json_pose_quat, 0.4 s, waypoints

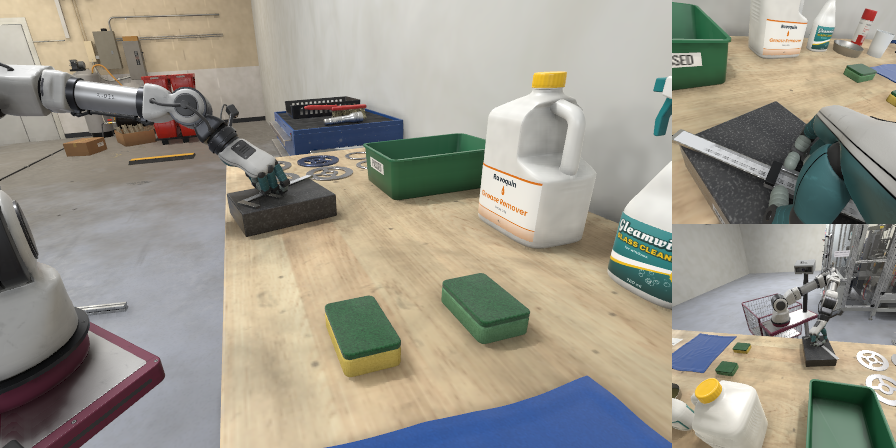R 765 -141 947, 35 -3 -93, -9 -100 0, 11, tips 19 28 107, 18 63 108, 6 45 62, -10 43 56. Camera 164 -666 1207, 78 48 -40, 50 -86 -5
{"arm": {"position": [0.765, -0.141, 0.947], "rotation": [0.007, 0.982, -0.044, 0.181], "gripper": 0.011, "thumb": [0.019, 0.028, 0.107], "index": [0.018, 0.063, 0.108], "middle": [0.006, 0.045, 0.062], "ring": [-0.010, 0.043, 0.056]}}

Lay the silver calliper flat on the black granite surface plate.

{"arm": {"position": [0.765, -0.142, 0.950], "thumb": [0.019, 0.027, 0.107], "index": [0.018, 0.064, 0.108], "middle": [0.006, 0.045, 0.063]}}
